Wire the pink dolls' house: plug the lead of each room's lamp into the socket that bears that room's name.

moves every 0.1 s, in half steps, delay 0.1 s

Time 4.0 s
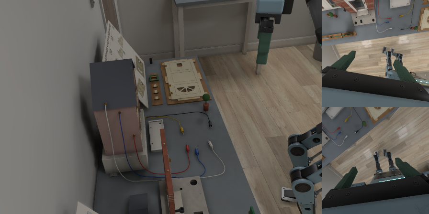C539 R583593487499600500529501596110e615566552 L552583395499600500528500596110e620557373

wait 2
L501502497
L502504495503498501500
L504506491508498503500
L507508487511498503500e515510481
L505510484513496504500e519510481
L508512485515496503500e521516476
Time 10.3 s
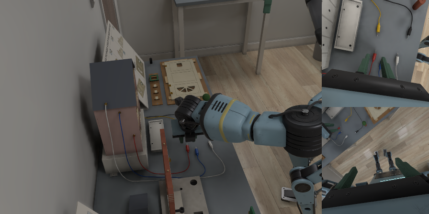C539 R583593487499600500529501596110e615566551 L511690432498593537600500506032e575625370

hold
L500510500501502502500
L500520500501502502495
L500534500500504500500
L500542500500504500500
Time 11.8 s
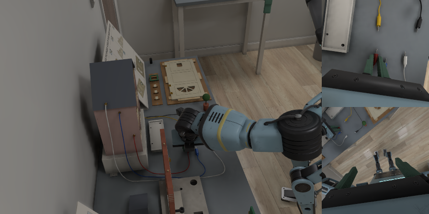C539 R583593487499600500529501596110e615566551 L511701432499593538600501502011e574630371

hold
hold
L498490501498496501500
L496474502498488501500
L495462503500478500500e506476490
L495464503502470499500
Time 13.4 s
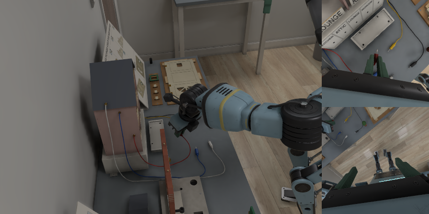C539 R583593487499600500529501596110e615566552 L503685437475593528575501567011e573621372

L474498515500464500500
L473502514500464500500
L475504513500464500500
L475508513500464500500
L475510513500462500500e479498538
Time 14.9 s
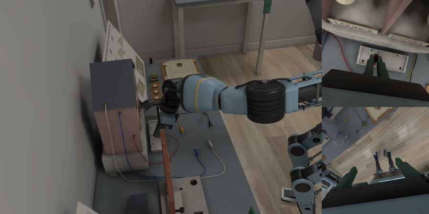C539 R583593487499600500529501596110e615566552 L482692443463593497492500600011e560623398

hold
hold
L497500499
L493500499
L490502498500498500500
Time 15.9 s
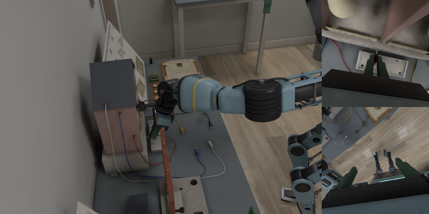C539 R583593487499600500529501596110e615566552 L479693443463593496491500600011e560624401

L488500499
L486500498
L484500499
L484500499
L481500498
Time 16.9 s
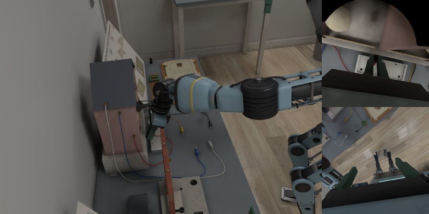C539 R583593487499600500529501596110e615566552 L476693443464593496491500600011e559626405

hold
hold
hold
L500500500499500503500
L503500501
hold
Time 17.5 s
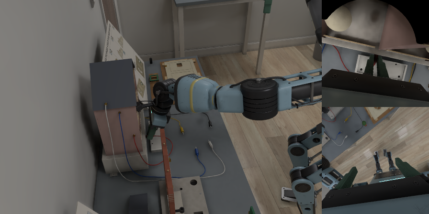C539 R583593487499600500529501596110e615566552 L476693443463593496491500600011e559626404

hold
L503500501502500499515
hold
hold
hold
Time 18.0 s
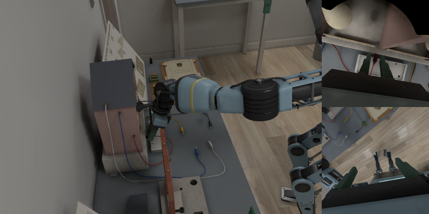C539 R583593487499600500529501596110e615566552 L476693443463593497491500600026e559626403

L502498499
L510486497500502500500
L521474496500504500500
L530470493500516500500
L533474490500530500500
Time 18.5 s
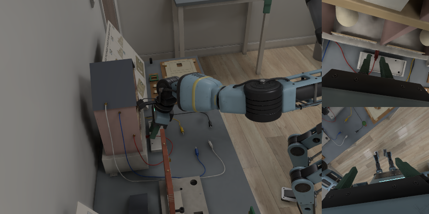C539 R583593487499600500529501596110e615566552 L479689443463593498494500600026e560624400

L532482488500536500500
L532486488500538500503
L534488487500538500500
L534490487500538500500e522492455
L534494487502538499500e520490460
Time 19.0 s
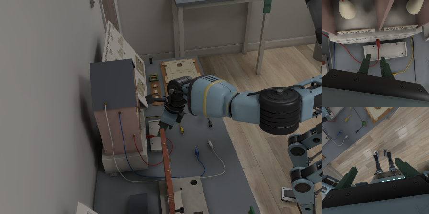C539 R583593487499600500529501596110e615566552 L488685439463593510528500596029e565621385

L534496487501538497500e521500462
L534496487499536498500e522504464
L536496486500536500500e524502463
L535498484500538500500e523502466
L535500484502538499500e522506468
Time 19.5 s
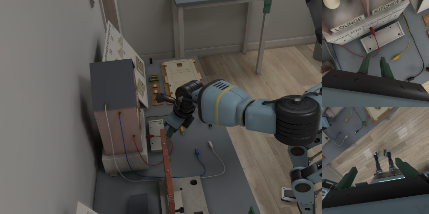C539 R583593487499600500529501596110e615566552 L498684436470593522560500580029e571621375

L533498485502538499500e523504470
L533502485500538500500e518500477
L535504484499536498500e517502480
L536504486499536498503
L535506484500538500500
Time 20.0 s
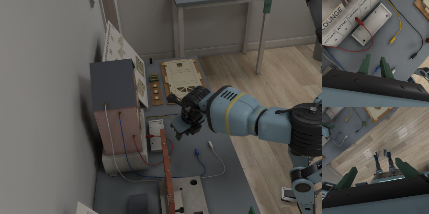C539 R583593487499600500529501596110e615565552 L507684432480593531584500554029e577622367

L533508485500538500500
L533510485500538500500
L531512486500538500500
L528518485499536498500
L523520488499532498500
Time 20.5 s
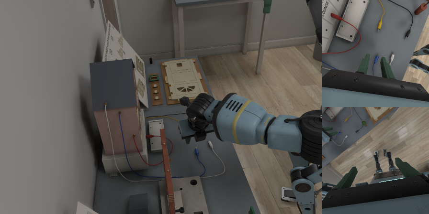C539 R583593487499600500529501596110e615565552 L516686428492593536598500521032e581624363

L515518494502524499500
L508514498502516499500
hold
L500502500
hold
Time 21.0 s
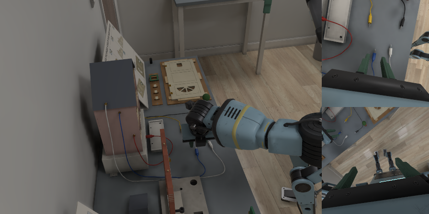C539 R583593487499600500529501596110e615565552 L519690426499593538600499505032e582625363

hold
L499508498
L497520499498500501495
L497534499
L499540498501502502500e494506505
L499538498
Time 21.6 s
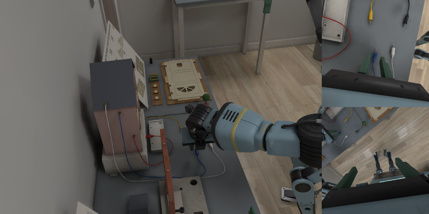C539 R583593487499600500529501596110e615565552 L519695426499593537600500505027e581627363

L499526498
L500516500
L500510500
hold
hold
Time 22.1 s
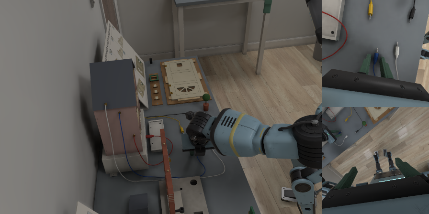C539 R583593487499600500529501596110e615566552 L519701426498593537600500504026e580628364

L500502500500500500473
hold
hold
hold
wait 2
L501486502500496500500
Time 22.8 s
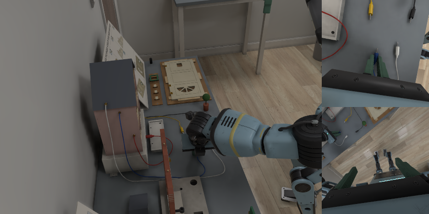C539 R583593487499600500529501596110e615566552 L518701426498593537600500504011e580628364

L498470505500490500500
L491462509500480500500
L488462513499470498500
L484464517500464500500
L481468521500464500500
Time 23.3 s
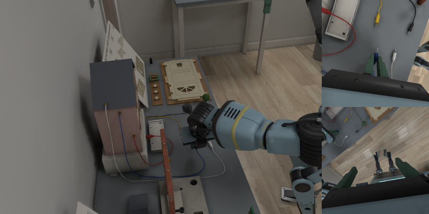C539 R583593487499600500529501596110e615566552 L517693428492593536597500522011e581626363

L479474524500464500500
L476478528500464500500
L475482531500464500500e480486522
L475486531500464500500
L473488530500464500500
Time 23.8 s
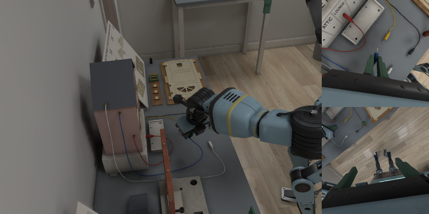C539 R583593487499600500529501596110e615566552 L510686435480593531584500554011e578623366

L472490528500464500500
L471494531500464500500
L472496532500464500500
L471498531498462501500
L471500531498462501500e474490542
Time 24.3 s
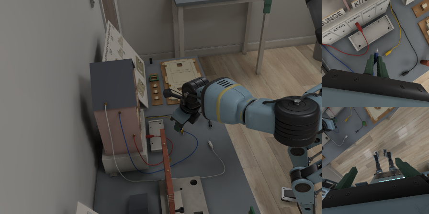C539 R583593487499600500529501596110e615566551 L503684444471593523561500579011e571621375

L470502529500464500500e475490544
L470502529500464500500
L471508526500464500500
L471510526501464502500
L469512523501464502500
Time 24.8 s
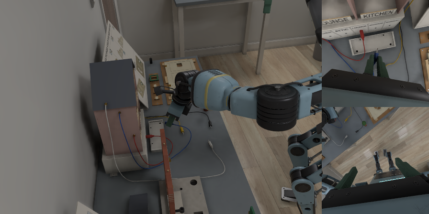C539 R583593487499600500529500596110e615566552 L494686451465593511530500595011e564620387

L468516521500464500500
L466520517500464500500
L466522513500466500500
L470522507500472500500
L472518503500482500500
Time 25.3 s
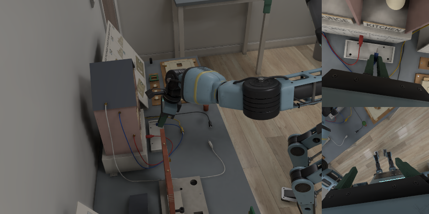C539 R583593487499600500529501596110e615566552 L485691456463593499497500600011e559624402

L479512499
L488508499499498503500
hold
L500500500500500500500
hold
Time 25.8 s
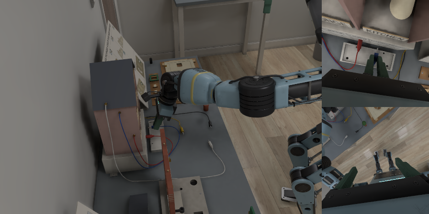C539 R583593487499600500529501596110e615566552 L481693456463593497491500600011e558626408

hold
L498500501
L495500498e498494505
L492500497
L490498498
L492500497
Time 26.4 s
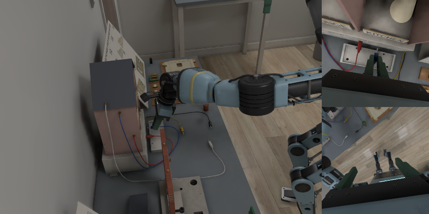C539 R583593487499600500529501596110e615566552 L480693455463593497491500600011e558625408

L490500498
L488500499
L488500499
L488500499
L487498500
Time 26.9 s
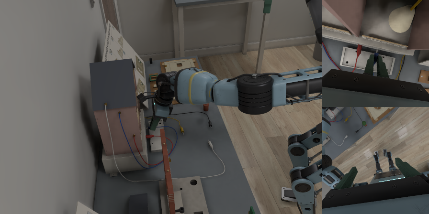C539 R583593487499600500529501596110e615566552 L478693455463593497491500600011e558626411

L484498499
L484498499
L484498499
L481500498
L479500498
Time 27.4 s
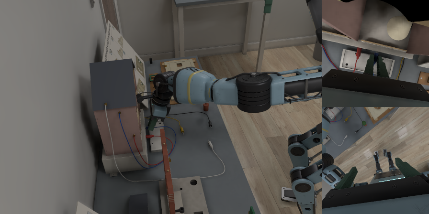C539 R583593487499600500529501596110e615566552 L476693455465593497491500600011e557627414

L481498498
L498500501501500502500
hold
hold
hold
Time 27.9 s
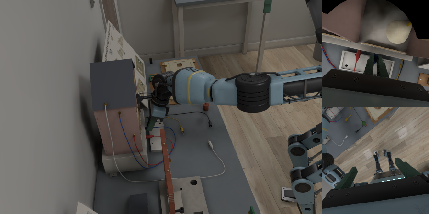C539 R583593487499600500529501596110e615566552 L475693455464593497491500600011e557627414

hold
hold
L500498500500500504500
L503498501
hold
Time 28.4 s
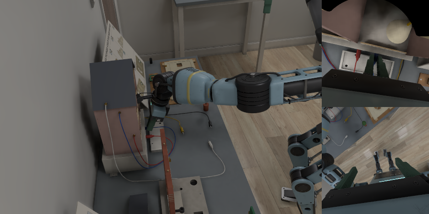C539 R583593487499600500529501596110e615566552 L475693455463593497491500600011e557627413

hold
hold
L502498499
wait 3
L502498499500500500515
hold
hold
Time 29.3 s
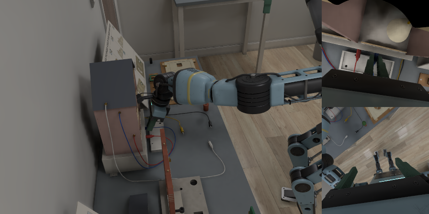C539 R583593487499600500529501596110e615566552 L475693455462593497491500600015e557627413

L500502500
L504496500
L517484498499502498500
L529472494499508498500
L539470489500520500500
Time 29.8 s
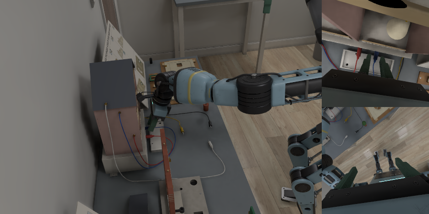C539 R583593487499600500529501596110e615566552 L477691455463593497492500600026e558626411

L546476485500530500500
L550480483500536500500
L550486483500538500503
L550490483500538500500e523486439
L549492482499536498500
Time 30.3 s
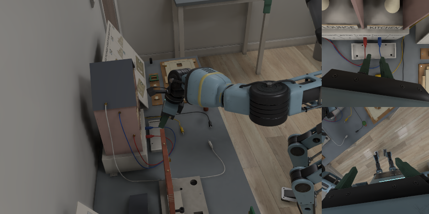C539 R583593487499600500529501596110e615566552 L489685451463593507519500598029e562622392

L549492482501536497500
L549496482501536497500
L549498482500536500500
L551498481500538500500
L551498481500538500500
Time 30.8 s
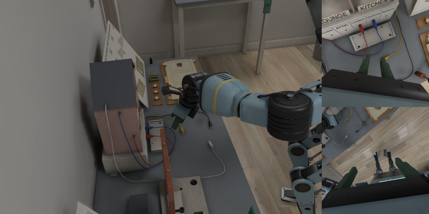C539 R583593487499600500529501596110e615566552 L503683446467593519551501586029e569621378

L551500481499536498500
L551504481499536498500
L548504480502536499503
L548506480502538499500
L548506480500538500500e529496469
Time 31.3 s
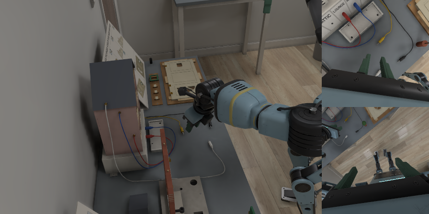C539 R583593487499600500529501596110e615566552 L517684441476593529578501563032e578622366

L549510482500536500500
L547512483500536500500
L545520482499534498500
L533520485499530498500
L520518492500522500500
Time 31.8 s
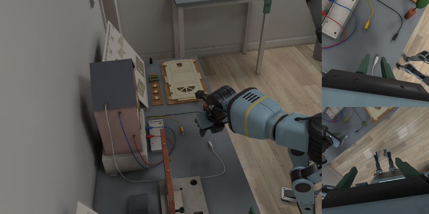C539 R583593487499600500529501596110e615565552 L530687436487593535595501533032e586623359

L510514497500512500500
L504508498
hold
L499500498500500500500
hold
L500500500
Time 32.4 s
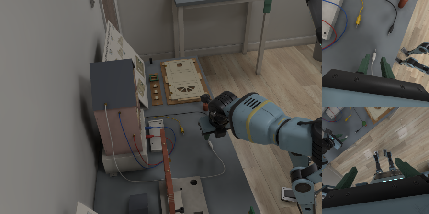C539 R583593487499600500529501596110e615565552 L533690435491593536598501522032e587624358

L500504500
L500512500
L500522500500502500495
L497536499502504499500
L497542499
